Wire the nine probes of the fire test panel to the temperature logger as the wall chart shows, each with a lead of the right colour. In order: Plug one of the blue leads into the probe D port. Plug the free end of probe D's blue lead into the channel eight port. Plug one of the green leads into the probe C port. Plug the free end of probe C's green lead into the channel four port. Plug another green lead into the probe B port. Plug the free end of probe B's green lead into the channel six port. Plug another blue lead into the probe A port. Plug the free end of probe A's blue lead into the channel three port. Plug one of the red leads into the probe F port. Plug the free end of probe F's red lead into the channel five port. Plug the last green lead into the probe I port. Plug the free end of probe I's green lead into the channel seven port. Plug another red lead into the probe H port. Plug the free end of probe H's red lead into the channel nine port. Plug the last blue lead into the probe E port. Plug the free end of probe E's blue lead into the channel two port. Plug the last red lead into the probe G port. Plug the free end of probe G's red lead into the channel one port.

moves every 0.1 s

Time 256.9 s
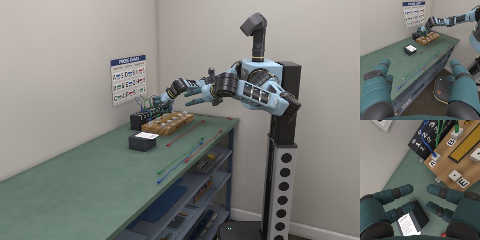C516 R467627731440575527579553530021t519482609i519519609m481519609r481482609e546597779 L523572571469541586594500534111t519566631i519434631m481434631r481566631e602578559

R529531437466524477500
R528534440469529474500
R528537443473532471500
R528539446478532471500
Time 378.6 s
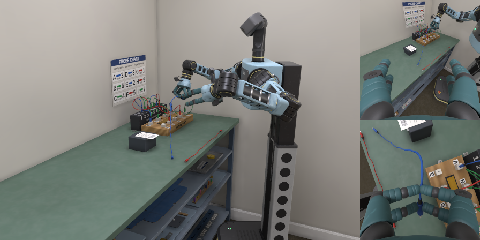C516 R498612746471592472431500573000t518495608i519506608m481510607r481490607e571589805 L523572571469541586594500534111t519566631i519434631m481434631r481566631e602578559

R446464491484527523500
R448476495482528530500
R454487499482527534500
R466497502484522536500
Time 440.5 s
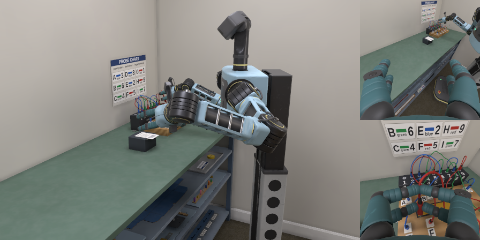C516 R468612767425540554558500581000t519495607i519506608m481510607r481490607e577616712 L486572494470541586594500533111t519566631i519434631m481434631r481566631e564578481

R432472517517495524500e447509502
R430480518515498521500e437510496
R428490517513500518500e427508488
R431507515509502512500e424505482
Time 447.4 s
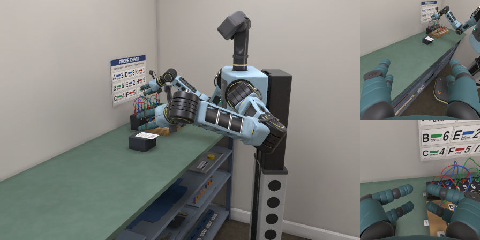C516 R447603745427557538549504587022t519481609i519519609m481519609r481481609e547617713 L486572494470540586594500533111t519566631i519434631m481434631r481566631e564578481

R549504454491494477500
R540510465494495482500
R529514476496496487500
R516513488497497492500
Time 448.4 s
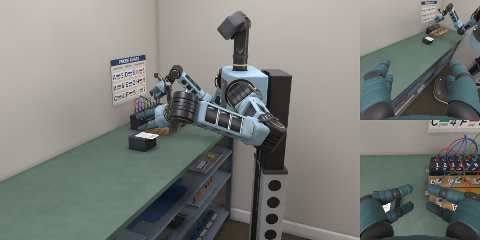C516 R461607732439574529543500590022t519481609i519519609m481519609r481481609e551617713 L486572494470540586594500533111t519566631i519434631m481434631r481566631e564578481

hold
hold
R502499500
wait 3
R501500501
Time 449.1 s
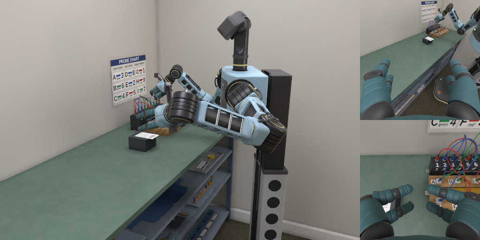C516 R461607732439574529543500590022t519481609i519519609m481519609r481481609e552617713 L486572494470540586594500533111t519566631i519434631m481434631r481566631e564578481

hold
hold
hold
hold
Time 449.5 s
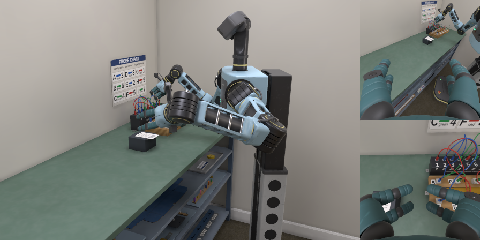C516 R461607732439574529543500590022t519481609i519519609m481519609r481481609e551617713 L486572494470541586594500533111t519566631i519434631m481434631r481566631e564578481

hold
hold
hold
hold
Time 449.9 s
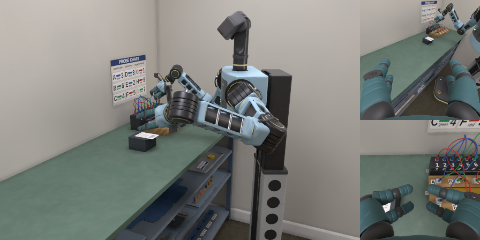C516 R461607732439574529543500590022t519481609i519519609m481519609r481481609e551617713 L486572494470540586594500533111t519566631i519434631m481434631r481566631e564578481

done
